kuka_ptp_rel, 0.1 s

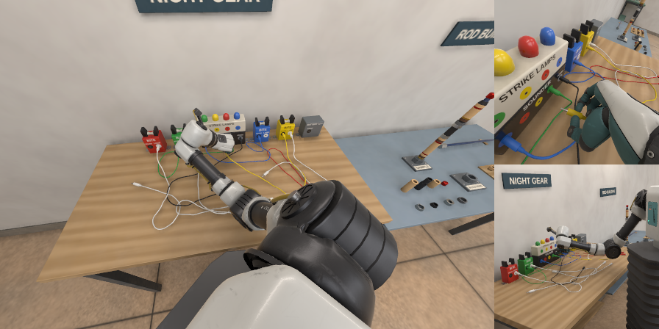R joints 27 13 82 -31 -106 117, 484 -452 73, 34 -20 -92, -57 -82 -3, 1, tips 19 34 106, 19 56 108, 7 45 62, -10 43 56, -22 42 51. Torso joints 378. Base. Head -51 49. Camera 50 -65 627, 40 -51 -76, -78 -62 1

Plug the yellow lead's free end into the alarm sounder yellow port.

PTP_REL {A1 0.96, A2 -0.09, A3 -3.14, A4 -0.18, A5 1.54, A6 2.03}
GRIP(0.5)
SET_thumb({thumb_x 0.3, thumb_y -1.1, thumb_z 0.1})
